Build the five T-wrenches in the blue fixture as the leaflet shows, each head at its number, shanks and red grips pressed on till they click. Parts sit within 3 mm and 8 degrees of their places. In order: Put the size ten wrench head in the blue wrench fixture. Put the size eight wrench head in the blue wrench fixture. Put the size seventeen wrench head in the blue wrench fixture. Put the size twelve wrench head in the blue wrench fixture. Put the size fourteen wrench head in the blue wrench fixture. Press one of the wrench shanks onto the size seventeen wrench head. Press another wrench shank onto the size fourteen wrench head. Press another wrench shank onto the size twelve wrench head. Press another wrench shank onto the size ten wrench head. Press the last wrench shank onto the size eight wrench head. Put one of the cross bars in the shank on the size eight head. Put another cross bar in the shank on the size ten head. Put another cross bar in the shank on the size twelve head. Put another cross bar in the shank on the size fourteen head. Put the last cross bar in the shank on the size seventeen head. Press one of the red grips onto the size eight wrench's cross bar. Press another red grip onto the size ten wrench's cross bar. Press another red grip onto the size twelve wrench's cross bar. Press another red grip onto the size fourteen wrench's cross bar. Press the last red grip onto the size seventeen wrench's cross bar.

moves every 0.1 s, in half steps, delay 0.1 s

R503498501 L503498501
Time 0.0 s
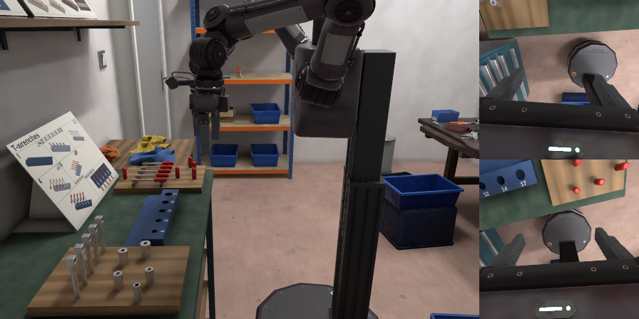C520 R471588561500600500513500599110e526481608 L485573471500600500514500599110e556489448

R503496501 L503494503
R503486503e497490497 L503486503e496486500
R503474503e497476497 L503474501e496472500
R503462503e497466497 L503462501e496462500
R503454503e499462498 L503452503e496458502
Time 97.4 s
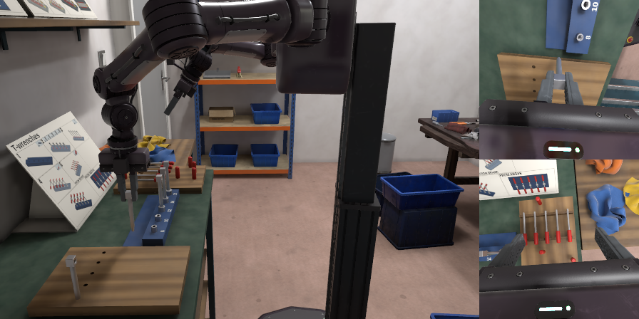C520 R437578596443582500499500600110e537530641 L435607473500600499600500501016e475503421

L539498594e468508554
L535498581
L528502560
L518504538
L512508521
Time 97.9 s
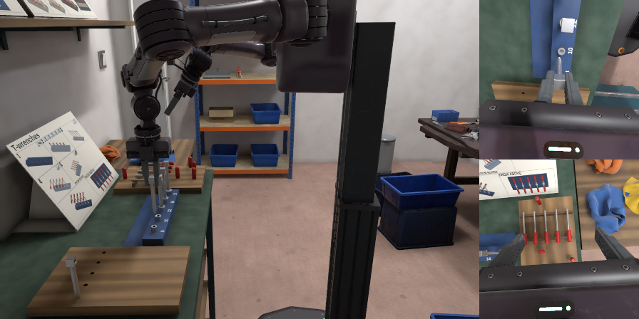C520 R437578597443582500499500600110e537530641 L443608493500600499600500501016e469505433

L507508510
L503504503501500502500
hold
hold
hold
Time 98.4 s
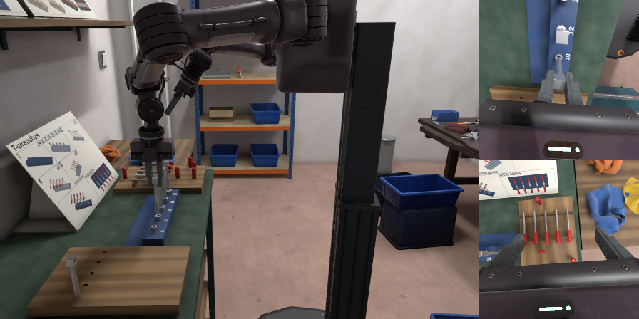C520 R437578597443582500499500600110e537530641 L444609495500600500600500501016e469506434

hold
hold
L500498496
hold
hold
L502498499
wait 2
L502504499
L502510499499500498500
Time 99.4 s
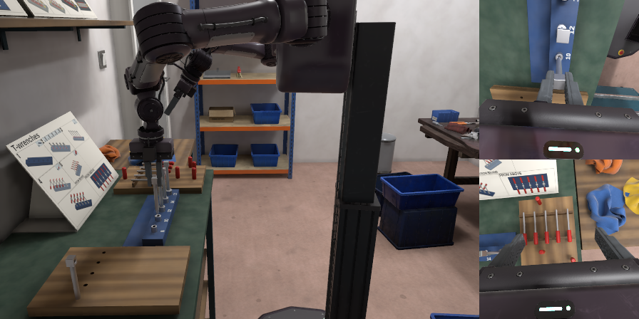C520 R437578597443582500499500600110e537530641 L443609494500600500600500501016e469506434

L502512499
L503514501
L502516499
L504516498
L504514498
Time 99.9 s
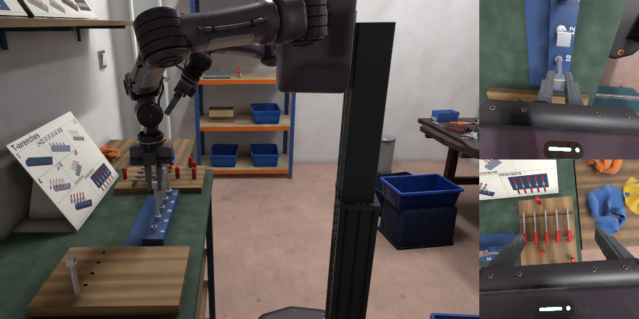C520 R437578597443582500499500600110e537530641 L443613495501600499600499501016e468509435

L504518498
L503520497
hold
L503512497
L503506497
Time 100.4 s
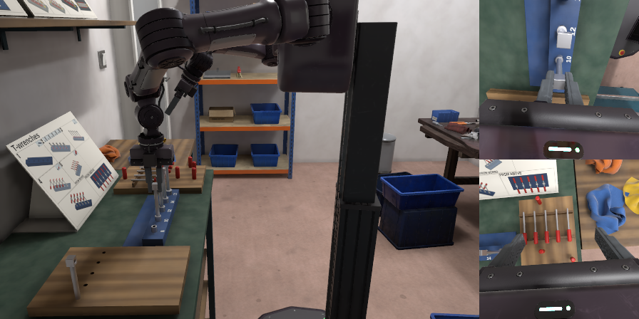C520 R438578597443582499499500600110e537530641 L443614495500600499600500501016e468509436

L503498497
L505492496
L505490496
hold
hold
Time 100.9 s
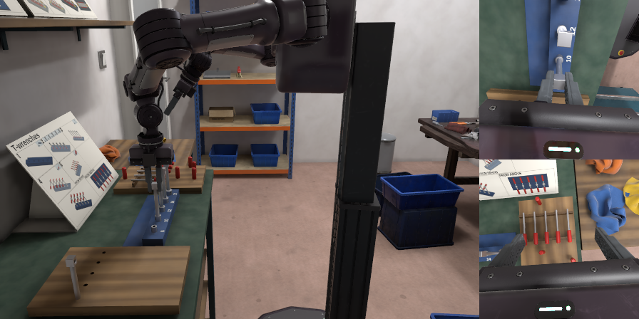C520 R437578597443582500499500600110e537530641 L443613495501600500600499501016e469508434

hold
L502502499
L502508499500500500514
hold
hold
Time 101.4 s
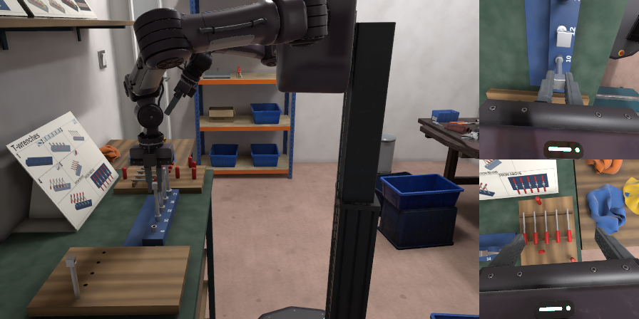C520 R437578597443582500499500600110e537530641 L443613495500600500600500501016e469509435

hold
hold
hold
L502500499
hold
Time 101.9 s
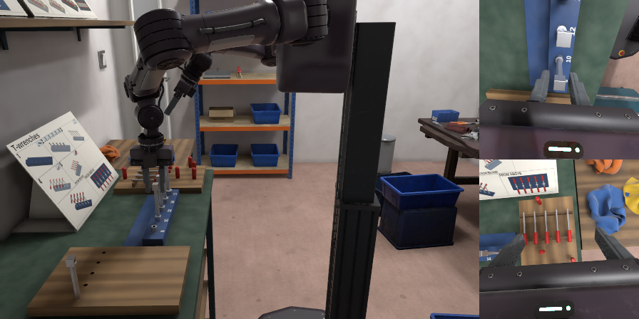C520 R437578597443582500499500600110e537530641 L443614495500600500600500501030e468509435

hold
hold
L501490473e504486485
L499484445
L488484422
L479486406
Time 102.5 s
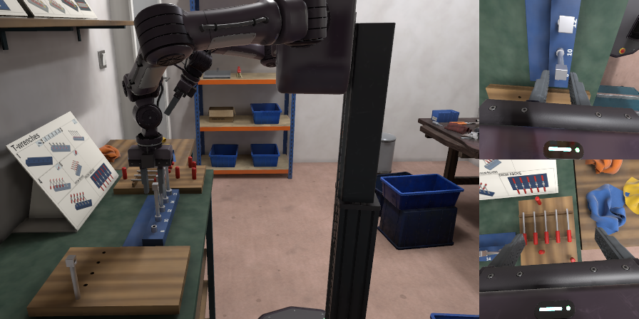C520 R437578597443582499499500600110e537530641 L443612487500600499600500501030e472506427

L470492401
L466496403
L465496404e524488467
L465496404e522490472
L466496403e517492479
